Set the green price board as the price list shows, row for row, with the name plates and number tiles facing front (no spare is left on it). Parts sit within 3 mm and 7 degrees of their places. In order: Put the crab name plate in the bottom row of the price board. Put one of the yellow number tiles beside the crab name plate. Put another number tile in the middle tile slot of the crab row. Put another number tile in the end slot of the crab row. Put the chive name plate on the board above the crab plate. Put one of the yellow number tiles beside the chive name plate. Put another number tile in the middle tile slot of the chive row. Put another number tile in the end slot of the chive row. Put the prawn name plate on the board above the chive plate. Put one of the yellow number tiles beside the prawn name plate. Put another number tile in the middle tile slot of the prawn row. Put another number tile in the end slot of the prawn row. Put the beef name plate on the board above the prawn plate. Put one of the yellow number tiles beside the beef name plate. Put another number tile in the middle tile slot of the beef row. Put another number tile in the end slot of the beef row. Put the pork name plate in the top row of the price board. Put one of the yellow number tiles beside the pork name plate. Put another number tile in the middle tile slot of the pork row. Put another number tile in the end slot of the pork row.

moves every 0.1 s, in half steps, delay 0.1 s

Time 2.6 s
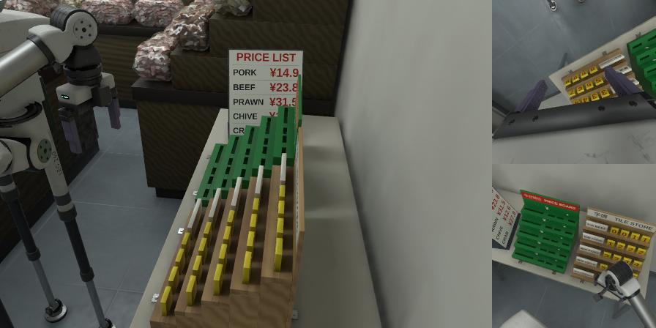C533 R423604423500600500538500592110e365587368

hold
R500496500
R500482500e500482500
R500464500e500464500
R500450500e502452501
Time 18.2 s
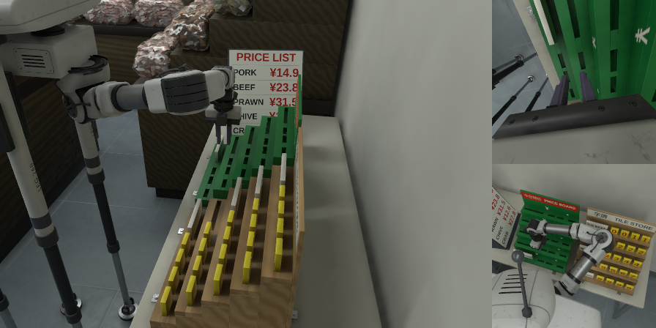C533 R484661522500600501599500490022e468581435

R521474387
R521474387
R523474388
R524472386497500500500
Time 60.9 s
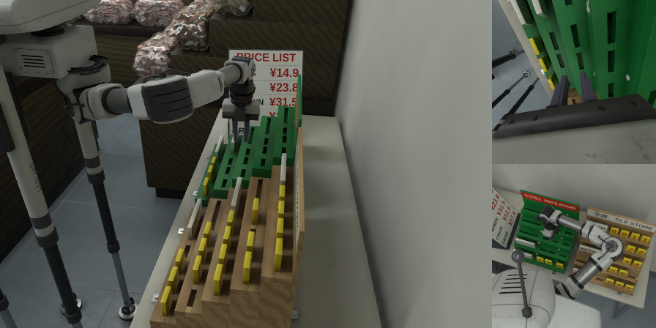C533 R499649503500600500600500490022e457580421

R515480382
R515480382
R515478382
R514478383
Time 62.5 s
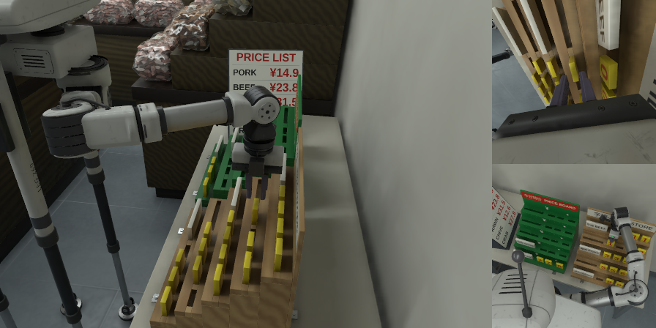C533 R510642424500600500600500490022e423586399

hold
hold
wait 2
R500508503
R500518503
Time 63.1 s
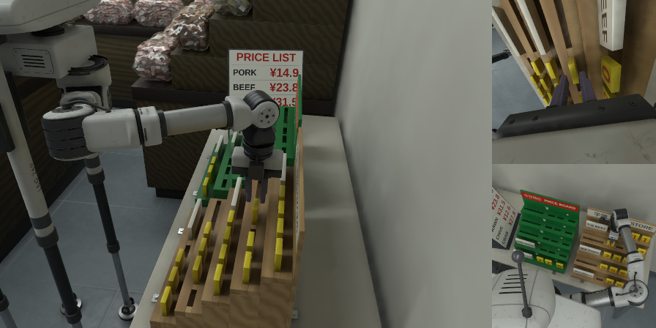C533 R510643424500600500600500490022e423587399

R500532503
R500538500
R500534500
R500522500
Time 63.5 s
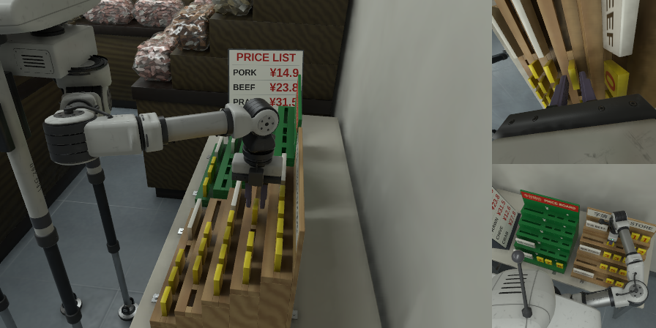C533 R510649424500600500600500490022e423589398

hold
hold
R500500497
R500500497500500500478
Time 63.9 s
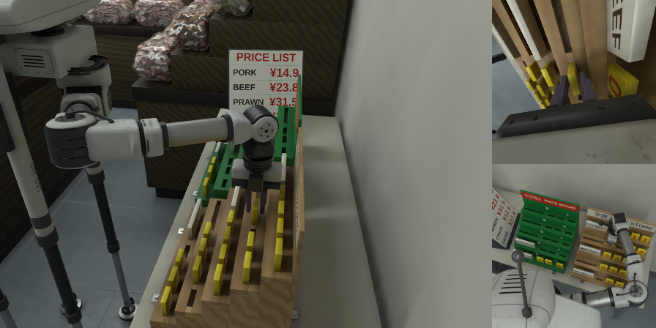C533 R510652425500600500600500490022e423591398

hold
hold
hold
hold
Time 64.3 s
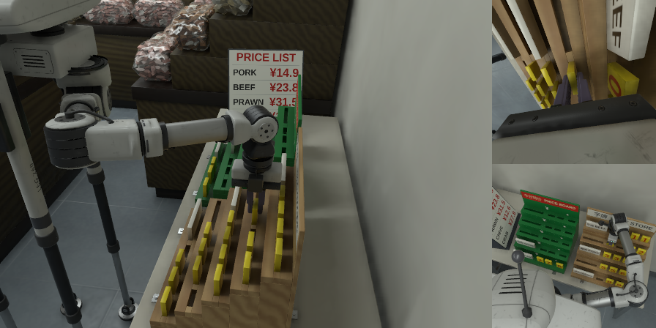C533 R510652424500600500600500490011e423591398

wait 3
R500488500
R499472502
R500450503
R500434503
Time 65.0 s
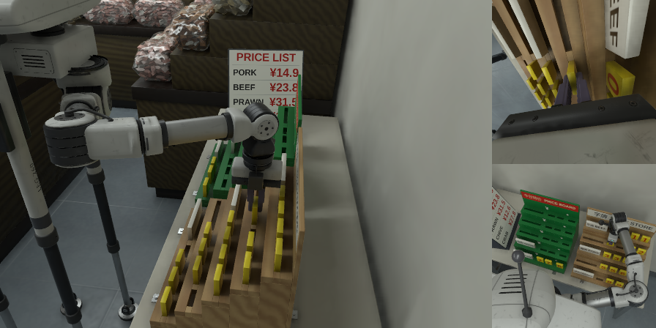C533 R510649424500600500600500490011e423589398

R500424500
R499426502
R500442500
R500462500
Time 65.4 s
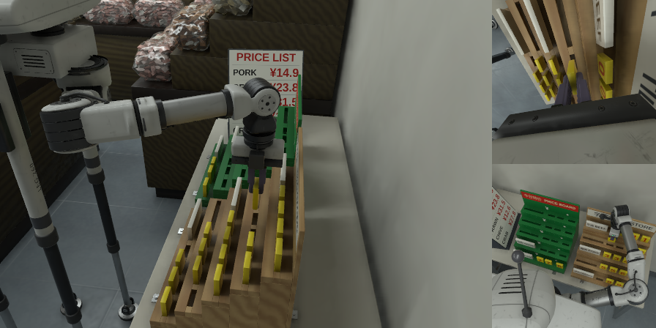C533 R510635424500600500599500490011e423583400

R500482500
hold
R500500500
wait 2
R495502522
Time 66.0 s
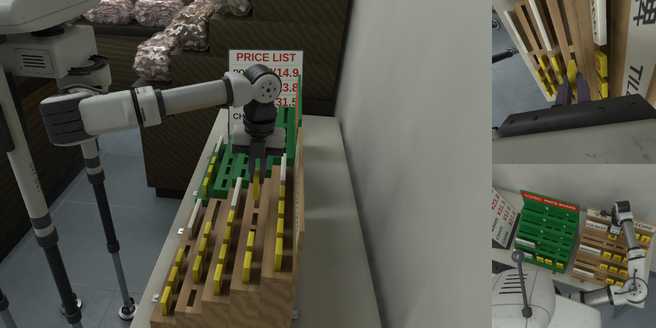C533 R510630424500600500600500490011e423580401

R490506548
R486510576
R484516594
R482522606
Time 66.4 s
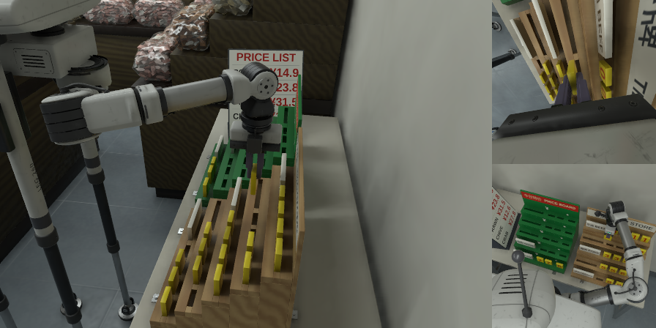C533 R508631433500600499599500490011e423580401

R480526609
R477526609
R477526609
R480526609503500500500
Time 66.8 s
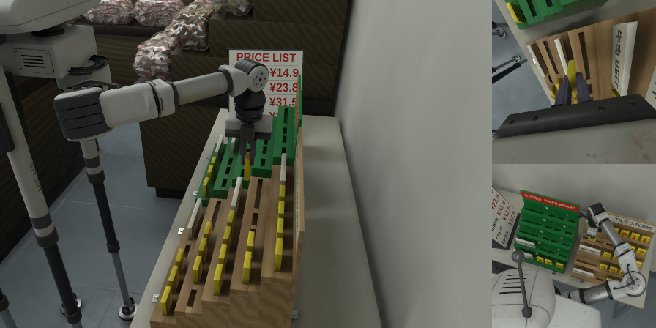C533 R504636454500600499600500490011e429579404

R480526609
R480526609
R480526609
R480524609
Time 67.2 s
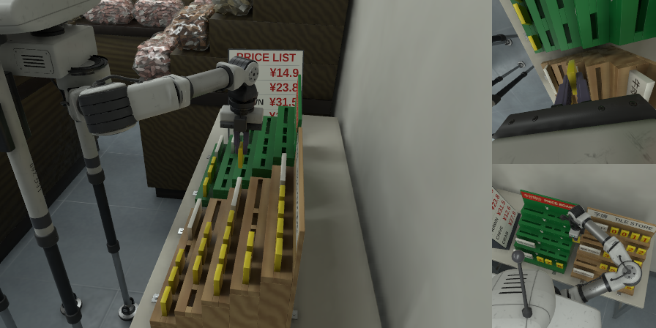C533 R499642480500600500599500490011e443578411

R480524609
R478526608
R480526609
R478530608
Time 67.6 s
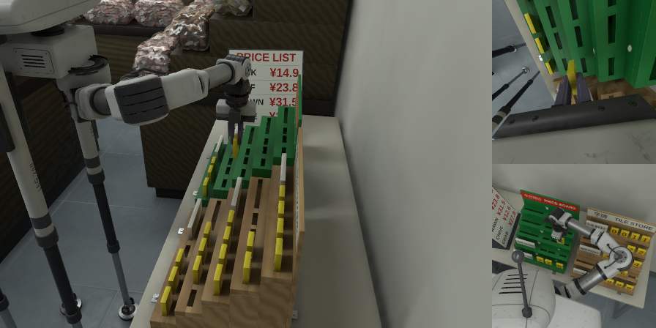C533 R495646499500600500600500490011e453577419

R481536605
R483550589
R487562571
R493566541
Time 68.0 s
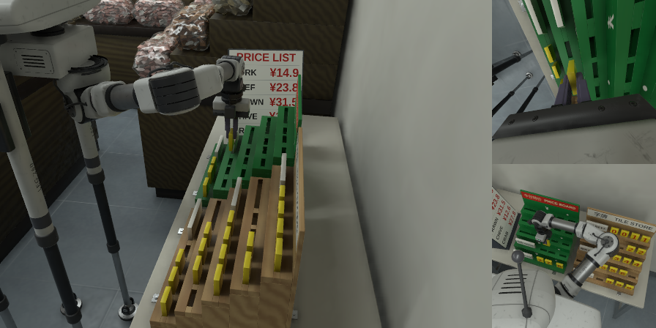C533 R490654520500600499600500490011e467579434

R498562516
R502548501
R501534498
R501518498
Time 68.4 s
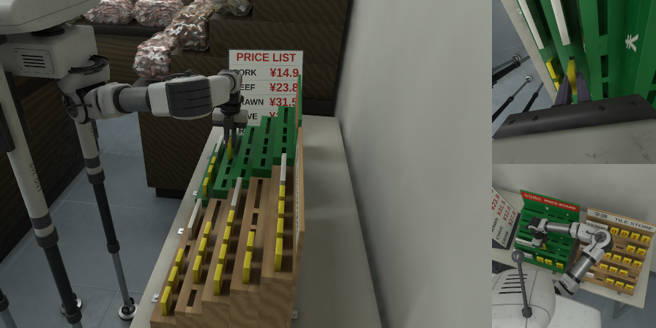C533 R489666525500600500600500490011e472585439

hold
hold
R500500500
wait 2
R499504502
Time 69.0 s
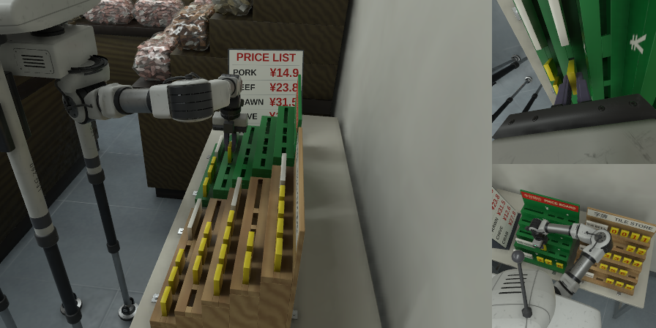C533 R489669525500600500600500490011e472586439

R499508502
R499514502
R500520500
R500524500
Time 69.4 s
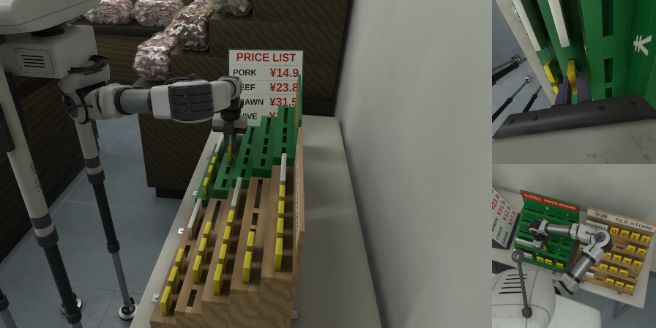C533 R489671525500600500600500490011e473587439

R500522500
R500514500
hold
hold
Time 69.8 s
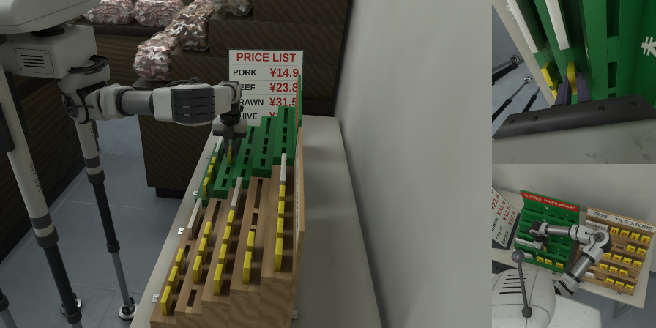C533 R489674525500600500600500490011e473589440

R501502498500500500511
hold
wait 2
R500502500
hold
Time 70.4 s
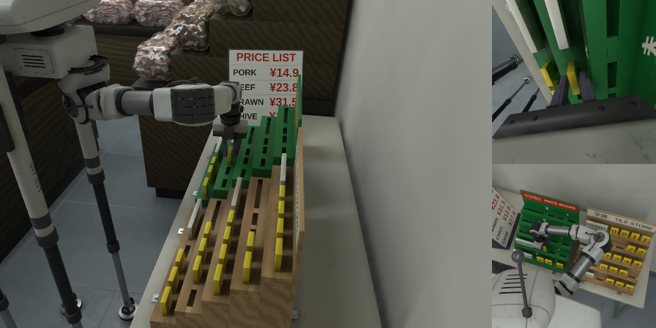C533 R489674525500600500600500490022e473589440

R500486500e498500496
R500462500
R502438488
R502424468
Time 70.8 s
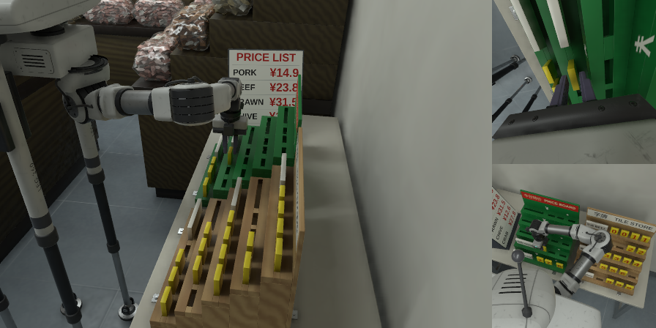C533 R489670525500600500600500490022e473588439

R506428438
R509444412
R509464395
R510474388
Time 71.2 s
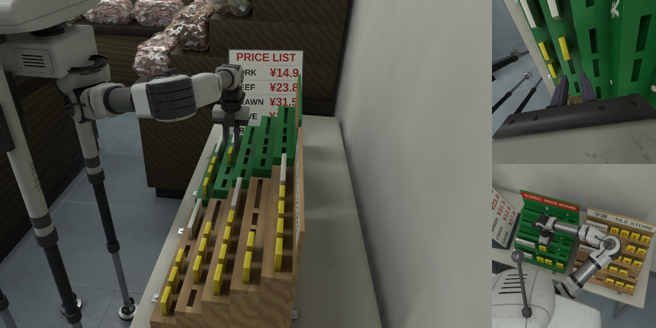C533 R491656511500600500600500490022e464581429

R510480388
R511482386
R511484386
R513482388
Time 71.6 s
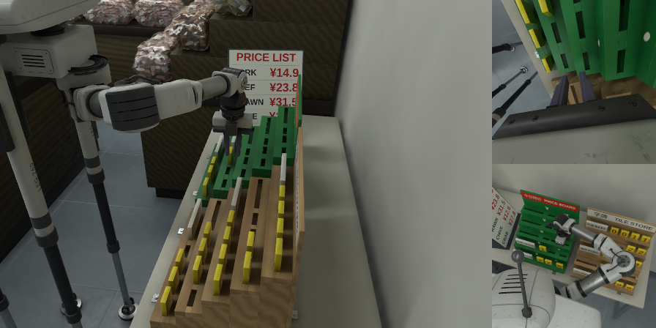C533 R493652488500600500600500490022e448580414

R513482388
R511482386
R511482386
R510482388
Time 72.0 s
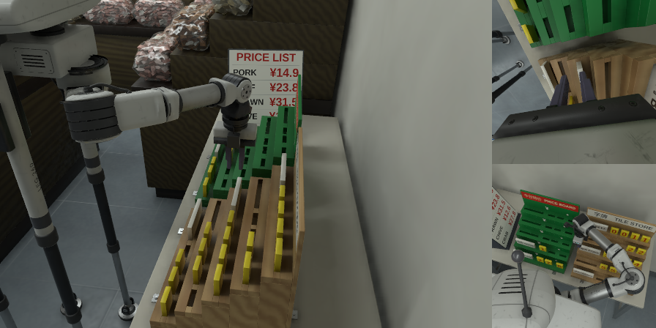C533 R496648465500600501600500490022e432581404

R512482389
R513482388
R513482388
R511482386
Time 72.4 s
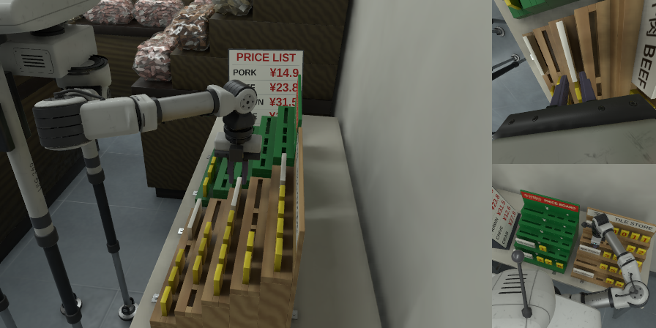C533 R498645442500600501600500490022e420582399

R510480388
R512480389
R512482389
R513482388
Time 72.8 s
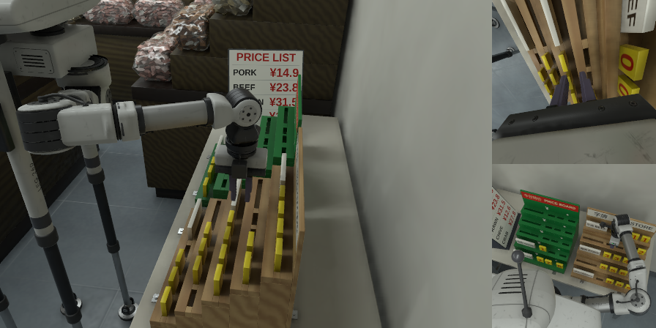C533 R501641417500600501600500490022e413583397

R511482386
R513482388
R510484391
R512488395
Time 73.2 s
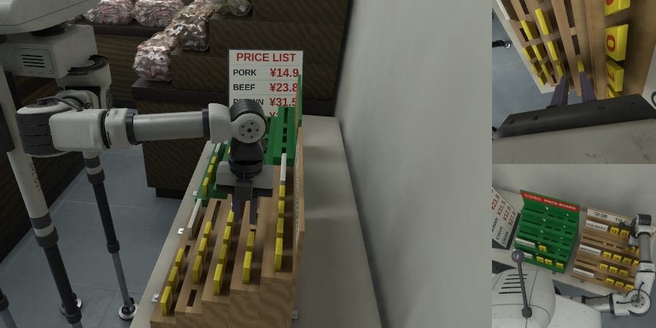C533 R504637396500600501600500490022e413584397

R510500411
R507518437
R503530464
R503532487
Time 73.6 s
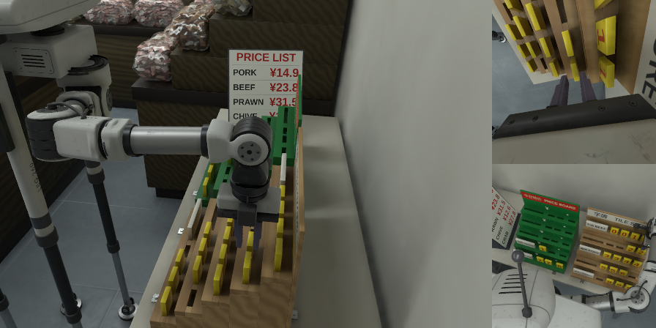C533 R505640380500600501600500490022e416587397

R502524497
hold
R500504500
hold
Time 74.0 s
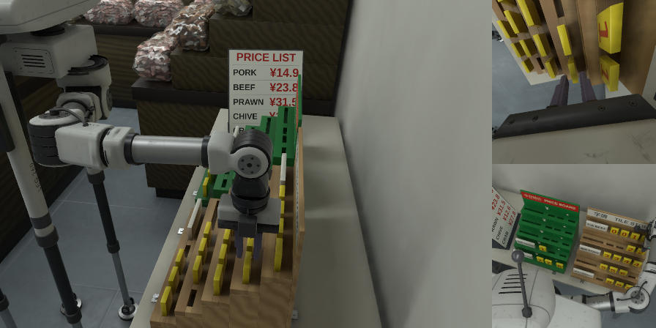C533 R505643379500600500600500490022e417589397

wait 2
R499508502
R499518504
R499534502
R500542500
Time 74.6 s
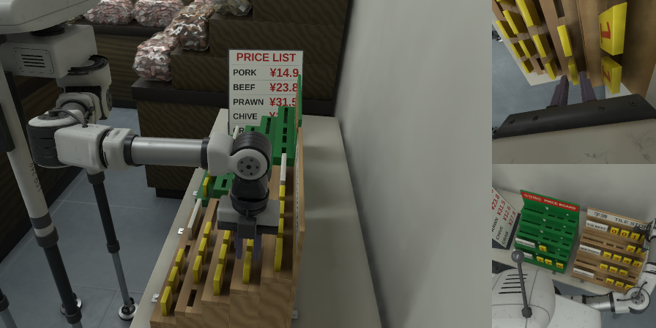C533 R505645380500600500600500490022e416590396

R498536499
R500522500
R500510500
hold
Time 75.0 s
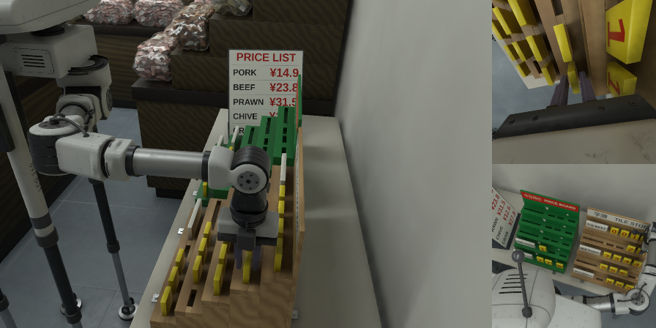C533 R505652380500600500600500490022e416593396

hold
R500500500500500500478
hold
hold
hold
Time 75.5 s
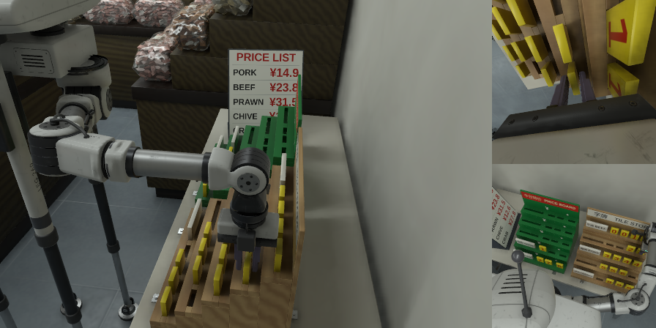C533 R505652380500600500600500490014e416593396

hold
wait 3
R500486500
R500470500
R499450502
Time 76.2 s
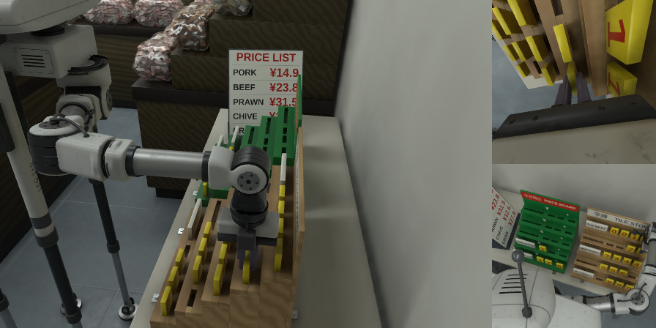C533 R505649380500600500600500490011e416592396

R499436502
R500426500
R500426500
R500440503
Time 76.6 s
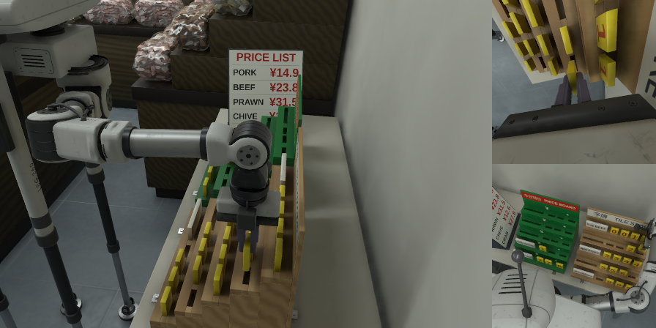C533 R505637380500600500600500490011e416587397

R500460503
R502482501
hold
hold
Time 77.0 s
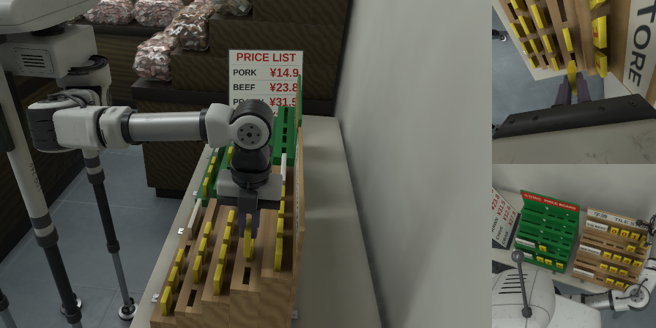C533 R505630380500600500600500490011e417583398

R498500499
hold
hold
R497502523
R494504552
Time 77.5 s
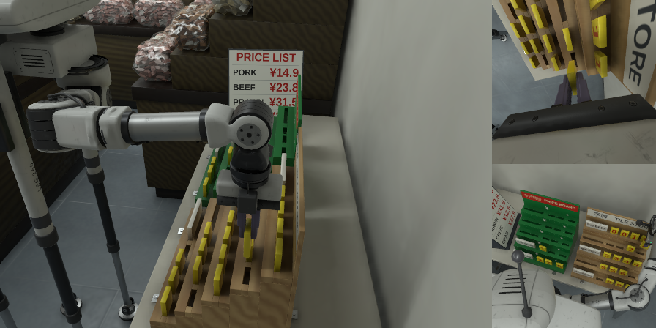C533 R505630380500600500600500490011e416583398

R491508582
R487512600
R486518611
R486520614
